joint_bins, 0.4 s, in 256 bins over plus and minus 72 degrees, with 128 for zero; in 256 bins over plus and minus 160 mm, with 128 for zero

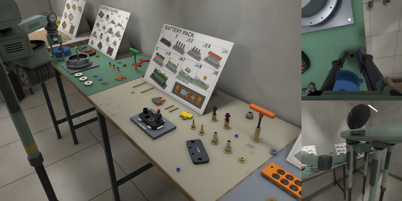R joints -109 98 85 83 83 95 125, 455 531 30, 0 0 -100, -99 17 0, 34. Torso joints 586. Base. Camera 91 -1032 572, 48 71 -52, 81 -58 -5

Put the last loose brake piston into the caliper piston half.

128 128 128 128 128 128 128 28 128 128 128 128
